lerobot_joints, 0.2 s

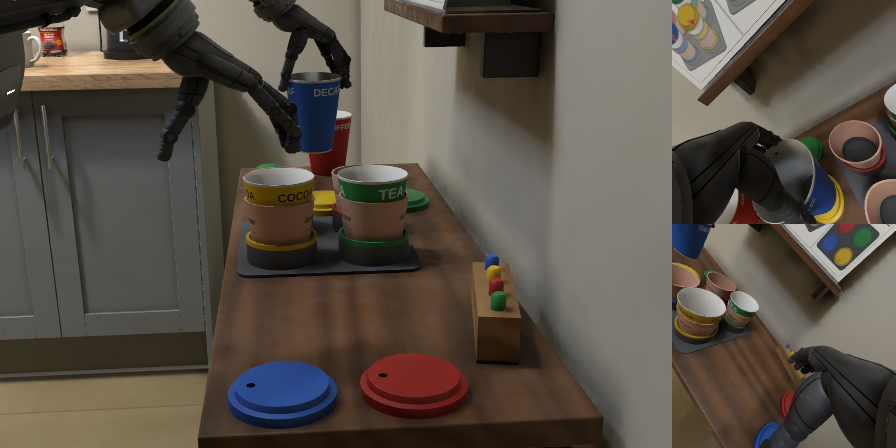R joints 129 88 -117 131 -100 65 -148, 429 -300 202, 0 0 -100, 97 26 0, 81, tips 13 -21 98, 18 99 98, 3 99 100, -10 99 97, -24 97 79. L joints 124 37 -120 113 73 -71 92, 538 144 204, 1 0 -100, -97 -26 -1, 81, tips 12 10 103, 18 -88 105, 3 -82 106, -11 -80 102, -23 -82 89. Torso joints 662. Base. Camera 472 -1075 370, 7 95 -30, 100 -8 -1
{"right_j1.pos": 129.1, "right_j2.pos": 87.6, "right_j3.pos": -117.5, "right_j4.pos": 131.3, "right_j5.pos": -99.9, "right_j6.pos": 65.3, "right_j7.pos": -148.2, "right_grip.pos": 100, "right_thumb_x.pos": 12.9, "right_thumb_y.pos": -20.5, "right_thumb_z.pos": 98.1, "right_index_x.pos": 17.8, "right_index_y.pos": 99.1, "right_index_z.pos": 98.4, "right_middle_x.pos": 2.9, "right_middle_y.pos": 98.9, "right_middle_z.pos": 99.8, "right_ring_x.pos": -10.4, "right_ring_y.pos": 99.4, "right_ring_z.pos": 96.5, "right_little_x.pos": -23.7, "right_little_y.pos": 96.8, "right_little_z.pos": 79.0, "left_j1.pos": 123.7, "left_j2.pos": 37.3, "left_j3.pos": -120.0, "left_j4.pos": 112.6, "left_j5.pos": 72.7, "left_j6.pos": -70.7, "left_j7.pos": 92.4, "left_grip.pos": 100, "left_thumb_x.pos": 12.1, "left_thumb_y.pos": 10.2, "left_thumb_z.pos": 103.3, "left_index_x.pos": 17.6, "left_index_y.pos": -87.5, "left_index_z.pos": 104.8, "left_middle_x.pos": 3.2, "left_middle_y.pos": -82.2, "left_middle_z.pos": 105.9, "left_ring_x.pos": -10.8, "left_ring_y.pos": -80.4, "left_ring_z.pos": 102.1, "left_little_x.pos": -23.1, "left_little_y.pos": -82.1, "left_little_z.pos": 88.8, "t1.pos": 661.9, "forward.pos": 0.0, "left.pos": 0.0, "turn_left.pos": 0.0}

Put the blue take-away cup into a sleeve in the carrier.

{"right_j1.pos": 129.0, "right_j2.pos": 87.7, "right_j3.pos": -117.6, "right_j4.pos": 131.3, "right_j5.pos": -100.0, "right_j6.pos": 65.1, "right_j7.pos": -148.2, "right_grip.pos": 100, "right_thumb_x.pos": 12.9, "right_thumb_y.pos": -20.7, "right_thumb_z.pos": 98.0, "right_index_x.pos": 17.9, "right_index_y.pos": 99.4, "right_index_z.pos": 98.0, "right_middle_x.pos": 3.0, "right_middle_y.pos": 98.7, "right_middle_z.pos": 100.3, "right_ring_x.pos": -10.8, "right_ring_y.pos": 98.5, "right_ring_z.pos": 97.2, "right_little_x.pos": -23.7, "right_little_y.pos": 97.1, "right_little_z.pos": 79.1, "left_j1.pos": 128.0, "left_j2.pos": 27.7, "left_j3.pos": -120.3, "left_j4.pos": 116.1, "left_j5.pos": 77.8, "left_j6.pos": -71.7, "left_j7.pos": 102.8, "left_grip.pos": 84, "left_thumb_x.pos": 12.1, "left_thumb_y.pos": 1.9, "left_thumb_z.pos": 105.4, "left_index_x.pos": 17.6, "left_index_y.pos": -83.5, "left_index_z.pos": 105.8, "left_middle_x.pos": 3.3, "left_middle_y.pos": -79.6, "left_middle_z.pos": 106.1, "left_ring_x.pos": -9.8, "left_ring_y.pos": -79.4, "left_ring_z.pos": 103.1, "left_little_x.pos": -23.1, "left_little_y.pos": -82.1, "left_little_z.pos": 89.2, "t1.pos": 662.6, "forward.pos": 0.0, "left.pos": 0.1, "turn_left.pos": 0.0}
